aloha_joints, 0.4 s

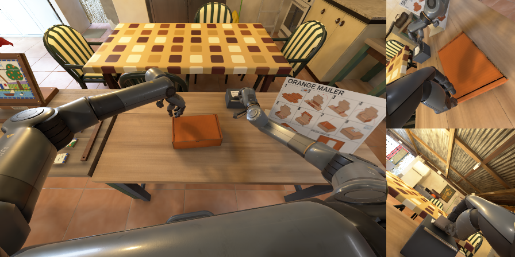R joints 20 53 -42 70 -70 -27 137, 703 -370 114, 71 -11 -70, 69 -10 71, 0, tips 17 39 123, 24 52 124, 6 53 124, -13 50 120. L joints 67 35 -73 83 78 -62 -25, 609 17 124, 7 31 -95, -13 94 30, 8, tips 17 -35 124, 25 -59 125, 6 -59 125, -14 -60 121. Torso joints 724. Base. Head -8 54. Camera 122 -11 669, 58 -8 -81, -14 -99 0
[1.176, 0.604, -1.269, 1.444, 1.368, -1.076, -0.441, 0.08, 0.017, -0.035, 0.124, 0.025, -0.059, 0.125, 0.006, -0.059, 0.125, -0.014, -0.060, 0.121, 0.344, 0.920, -0.727, 1.215, -1.219, -0.471, 2.389, 0.00, 0.017, 0.039, 0.123, 0.024, 0.052, 0.124, 0.006, 0.053, 0.124, -0.013, 0.050, 0.120, 0.724, 0.000, 0.000, 0.000, -0.144, 0.950]

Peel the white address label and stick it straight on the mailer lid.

[1.176, 0.605, -1.269, 1.447, 1.368, -1.076, -0.439, 0.08, 0.017, -0.035, 0.124, 0.024, -0.060, 0.125, 0.006, -0.059, 0.124, -0.014, -0.059, 0.121, 0.372, 0.997, -0.737, 1.370, -0.884, -0.492, 2.099, 0.00, 0.019, 0.053, 0.118, 0.023, 0.044, 0.121, 0.006, 0.049, 0.122, -0.013, 0.049, 0.120, 0.724, 0.000, 0.000, 0.000, -0.143, 0.950]
